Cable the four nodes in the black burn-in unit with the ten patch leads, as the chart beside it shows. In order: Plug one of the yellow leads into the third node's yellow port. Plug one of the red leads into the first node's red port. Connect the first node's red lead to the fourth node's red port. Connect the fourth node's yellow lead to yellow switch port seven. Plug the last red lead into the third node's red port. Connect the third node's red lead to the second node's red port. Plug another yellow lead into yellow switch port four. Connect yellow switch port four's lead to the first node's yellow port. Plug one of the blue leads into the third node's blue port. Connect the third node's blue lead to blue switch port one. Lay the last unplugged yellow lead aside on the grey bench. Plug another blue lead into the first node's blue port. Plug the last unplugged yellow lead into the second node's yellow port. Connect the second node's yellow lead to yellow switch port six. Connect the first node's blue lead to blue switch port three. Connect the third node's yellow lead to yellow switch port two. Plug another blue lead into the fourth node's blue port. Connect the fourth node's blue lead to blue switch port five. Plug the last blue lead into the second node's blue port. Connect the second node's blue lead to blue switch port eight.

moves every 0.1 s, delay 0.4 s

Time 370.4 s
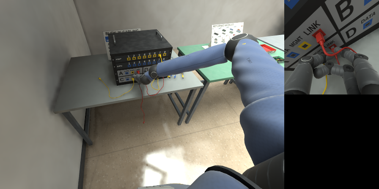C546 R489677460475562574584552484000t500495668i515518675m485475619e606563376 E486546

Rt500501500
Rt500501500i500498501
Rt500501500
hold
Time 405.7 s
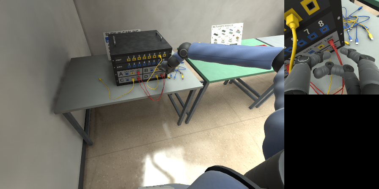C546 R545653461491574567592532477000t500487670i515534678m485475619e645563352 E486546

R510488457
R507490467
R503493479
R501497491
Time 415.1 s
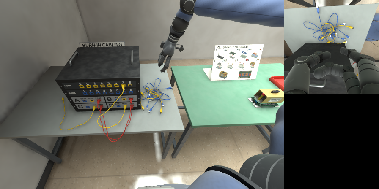C546 R528613417473596507495506400000t500487669i515534678m485475619e641526351 E486546

hold
R499499499
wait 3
R499498499498504500500
R500498497496510500500
R502499490492515501500e502494497
R505500481488520502500e506492493
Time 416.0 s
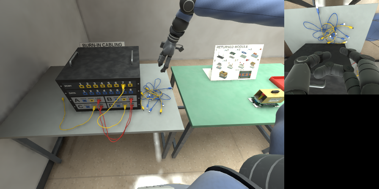C546 R528613417473596507495506400000t500487669i515534678m485475619e641526352 E486546

R507500474486524502500e510499491
R509501471484525501500e511506492
R509501471483525501500e511499490
R508501471483526500500e511499490
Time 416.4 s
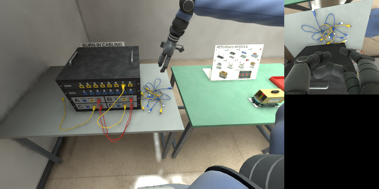C546 R528613417474596506485502401000t500487669i515534678m485475619e641525351 E486546

R508500471482526499500e511504491
R508501471482525499500e511506491
R508502473481525498500e507498492
R507505475481524496500e506501495
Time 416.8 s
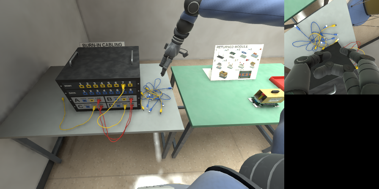C546 R532614405471595493448478417000t500487669i515534678m485475619e645524347 E486546

R505516481481524493500e500507503
R502529489481523491500e493514512
R500539496481523490500e484515519
R499543499481522490500
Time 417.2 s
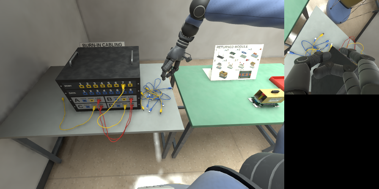C546 R536615393468593480422462450000t500487669i515534678m485475619e650524343 E486546

R499545499481522489500
R500546499482522488500
R500546499483522488500e481524519
R499548500484522487500
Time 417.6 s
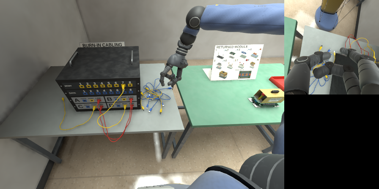C546 R537626387470589466407465492000t500487669i515534678m485475619e647528347 E486546

R499552500484521486500
R499557499484520486500
R499557499486518487500e475535518
R500553499488515489500e476532517
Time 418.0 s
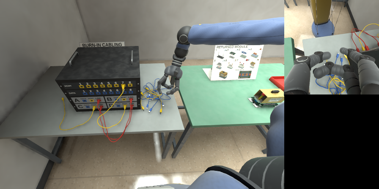C546 R538646387471582451406485531000t500487669i515534678m485475619e639538356 E486546

R499540499492510492500
R500528499495506494500
R500512499
R499503498500501499500
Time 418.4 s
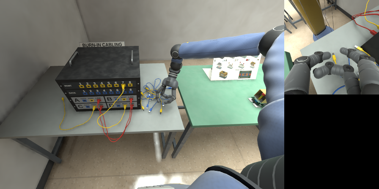C546 R538667387471576441417511555000t500487669i515534678m485475619e628552364 E486546

hold
hold
Rt500491500i500489500
Rt500487501i500489501
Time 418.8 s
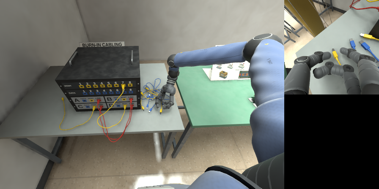C546 R538683387472571436427527563000t500487669i515534678m485475619e622561368 E486546

Rt500487501i500489500
Ri500493500
Rt500497500
hold
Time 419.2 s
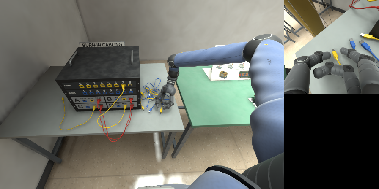C546 R538683387472572436427527563000t500485669i515533678m485475619e622561368 E486546

hold
hold
hold
R499503501501500500500
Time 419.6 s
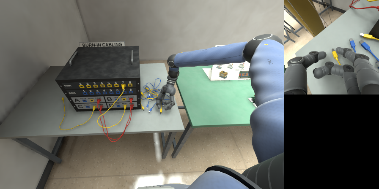C546 R538683387472572436427527563003t500472670i515521678m485475619e622561368 E486546

R499508503
R499512502
R499512500500501500500
R499510500
R499506499
R499503498
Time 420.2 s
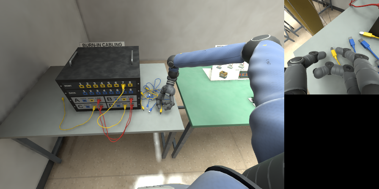C546 R538686388471572437427526563003t500472669i515520678m485475619e622562368 E486546

hold
hold
hold
R500500499
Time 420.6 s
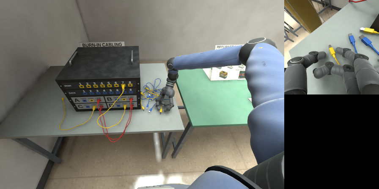C546 R537690388471572437428527564003t500472669i515520678m485475619e620565368 E486546

R500502499
hold
hold
hold
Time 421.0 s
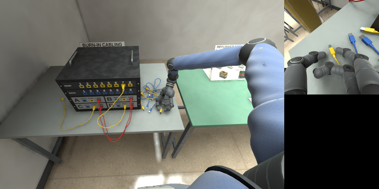C546 R537690388471572437428526564003t500472669i515520678m485475619e620565369 E486546

R499500499
R499502499
hold
Ri500501501
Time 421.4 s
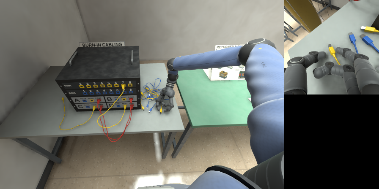C546 R538691388471572437428526564003t500472669i515520678m485475619e620565369 E486546

Ri500502502
Ri500503502
Ri500504502
R500501498i500506502
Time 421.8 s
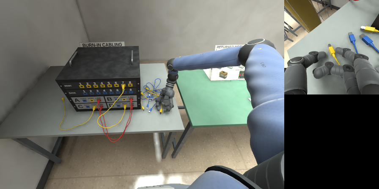C546 R537691388471572437428526564002t500472669i515520678m485475619e620566369 E486546

Rt500509499i500505501
Rt500517498i500502500
Rt500517498i500482492
Rt500517497
Rt500518496
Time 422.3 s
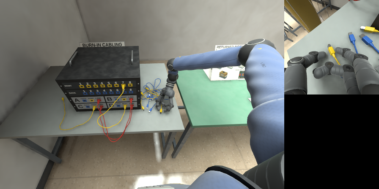C546 R537691389471572437428526564002t500472669i515519678m485475619e620566369 E486546

Rt500521491i500487495
Rt500522489
Rt500522489
Rt500522488
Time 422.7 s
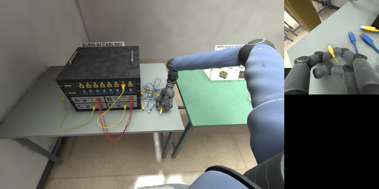C546 R537692388471572437428526564000t500488669i515514675m485475619e620566369 E486546

hold
Rt500522488
hold
hold
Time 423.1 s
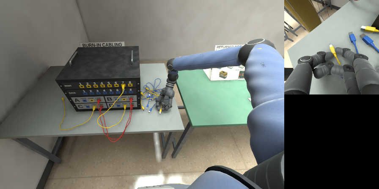C546 R538691388471572437428526564000t500494669i515519677m485475619e620566369 E486546

R499492499t500506495
R499480499501499500500t500505496e503489498
R499466498502498501500t500504496e507479498
R499458497504496502500t500507495
R499455497507492503500t500510494
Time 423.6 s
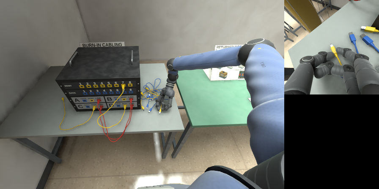C546 R538691389471572437428526564000t500497670i515521678m485475619e620566369 E486546

R498456498509488505500t500513493
R498457499512484506500t500516491
R498460498514481505500t500519490e505467495
R498462498514480505500e504467495
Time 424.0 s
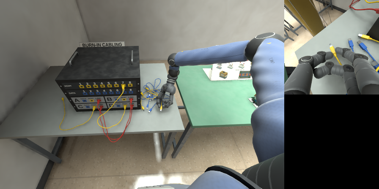C546 R538679388472574439425523562000t500493671i515519678m485475619e624558366 E486546

R498463498514480505500e504471494
R499465497514479504500
R499466497514479504500
R498467498514479503500
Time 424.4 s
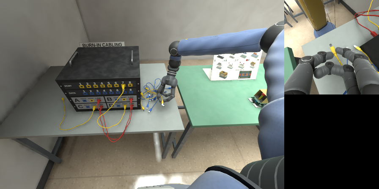C546 R537662388478582447412507547000t500495670i515520678m485475619e629545363 E486546

R498469500513479502500e500474494
R496473503513479500500e491464497
R495476506513478499500e486463499
R494479508512478497500e486470501
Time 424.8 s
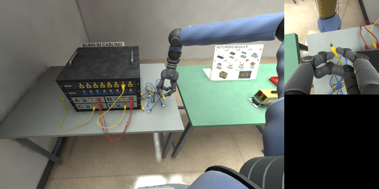C546 R537648388486591460402493518000t500497670i515522678m485475619e632533360 E486546

R494483509512479497500e487478501
R494484510513478497500
R495484510513478497500
R495484510513478497500
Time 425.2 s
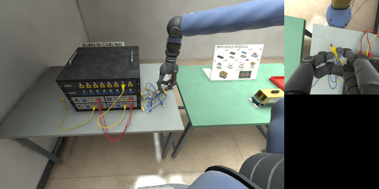C546 R536637390495597476402491485000t500497671i515522678m485475619e630519358 E486546

R494483511513478497500
R494483511512478497500e496487497
R494483510511478496500e496487497
R494483511511478495500e495487497
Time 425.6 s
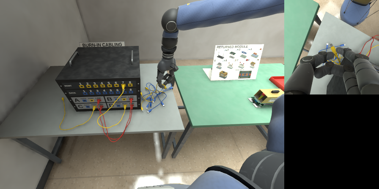C546 R535630395504600494412500453000t500497671i515522678m485475619e625510358 E486546

R494483511512478494500
R494483511512478493500
R494483511512479492500
R494482512512479492500
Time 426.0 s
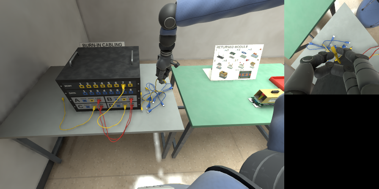C546 R533624401507599513432514428000t500497671i515522678m485475619e623503357 E486546

R494483512511479491500e498491497
R494482512511479490500e498491497
R494482512511479490500e498491496
R494482512511480489500e498494498
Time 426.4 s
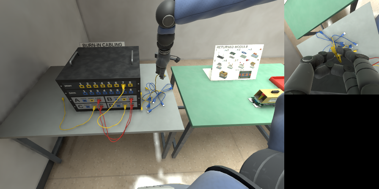C546 R531617407509594532460533414000t500497671i515522678m485475619e620498356 E486546

R494482512512481488500e496495499
R494482513512482487500e496496500
R494482513512481486500e495497500
R494482513512482486500e497497500
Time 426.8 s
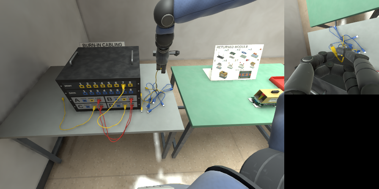C546 R529610414509587549494550413000t500497670i515522678m485475619e618493354 E486546

R494482513512483485500e498497500
R494481514512484484500e496497500
R494481514511485483500e495498501
R493481514512485482500e493498503
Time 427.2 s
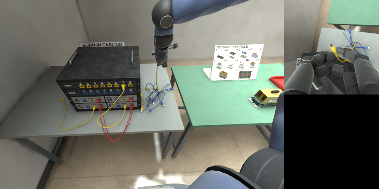C546 R527603420508575565528561426000t500497670i515522678m485475619e615489354 E486546

R493482514513487482500e496506507
R494482513514487483500
R495484513515488485500
R496488508513490487500
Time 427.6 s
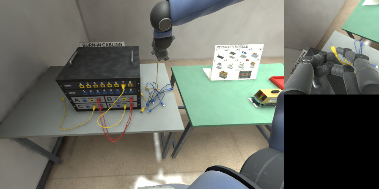C546 R525595427506562578558561446000t500497670i515522678m485475619e612486354 E486546

R497493503510492489500
R497496499506495493500
R499498498
R499499498
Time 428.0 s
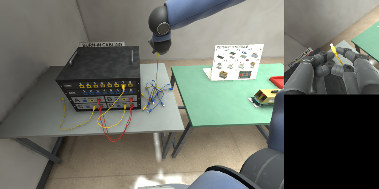C546 R522588434503545589580552471000t500497670i515522678m485476619e610488356 E486546

hold
hold
hold
R498490499501500500500
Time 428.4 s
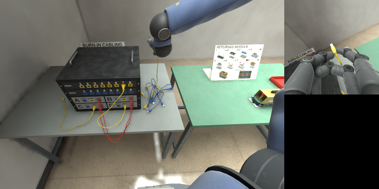C546 R522586436500536593588545482000t500497670i515522678m485476619e610489357 E486546

R498481501502501500500
R498475502502501500500e506493493
R497473502503500501500e507492491
R497472503503500501500
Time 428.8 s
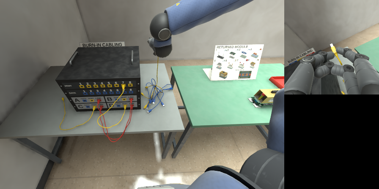C546 R522586436500536593588545482000t500497670i515522678m485476619e610489357 E486546

R497473503503500500500
R498473503503500500500
R498474503503501500500
R498473503503501500500
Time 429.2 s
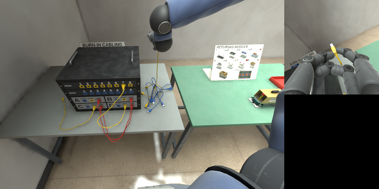C546 R521577438501533594587546483000t500497670i515522678m485476619e611485354 E486546

R497472503503500500500e506494492
R497472502503500500500
R497473502503500500500
R497472503503500501500
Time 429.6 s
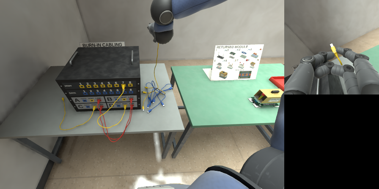C546 R521567440501529596587547485000t500497670i515522678m485476619e612482351 E486546

R498473503503501501500
R498474503503501500500e505495493
R497473503503500500500e505495492
R497472502503500500500
